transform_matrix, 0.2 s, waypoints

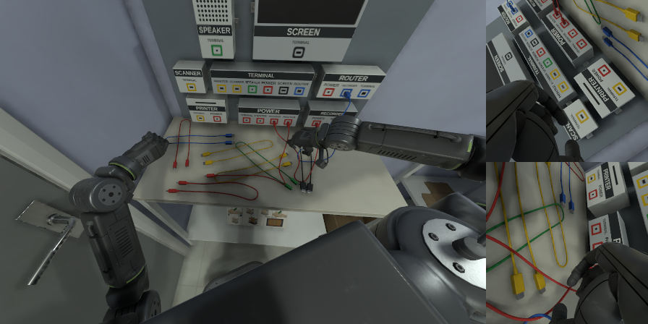R 415 -366 952, 16 -32 -93, 87 49 -2, 13, tips 15 21 91, 14 57 91, 6 36 63, -8 34 55, -18 33 50. L 542 97 1055, 98 6 -17, -6 100 0, 10, tips 14 -23 90, 14 -56 91, 6 -36 62, -8 -33 55, -18 -33 50. Base. Head -22 52. Camera 121 -29 1394, 57 -23 -79, -37 -93 0
right matrix: -0.464 0.872 0.159 0.415 0.811 0.490 -0.319 -0.366 -0.356 -0.019 -0.934 0.952; gripper: 0.013; thumb: 0.015 0.021 0.091; index: 0.014 0.057 0.091; middle: 0.006 0.036 0.063; ring: -0.008 0.034 0.055; little: -0.018 0.033 0.050
left matrix: -0.171 -0.058 0.984 0.542 -0.006 0.998 0.058 0.097 -0.985 0.004 -0.171 1.055; gripper: 0.010; thumb: 0.014 -0.023 0.090; index: 0.014 -0.056 0.091; middle: 0.006 -0.036 0.062; ring: -0.008 -0.033 0.055; little: -0.018 -0.033 0.050
base: 0.000 0.000 0.000
head: -0.377 0.908

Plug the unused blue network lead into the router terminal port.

right matrix: -0.351 0.931 0.100 0.443 0.886 0.365 -0.286 -0.306 -0.302 -0.012 -0.953 0.952; ring: -0.008 0.034 0.054; little: -0.017 0.033 0.050
left matrix: -0.171 -0.057 0.984 0.542 -0.006 0.998 0.057 0.097 -0.985 0.004 -0.171 1.055; little: -0.017 -0.033 0.049
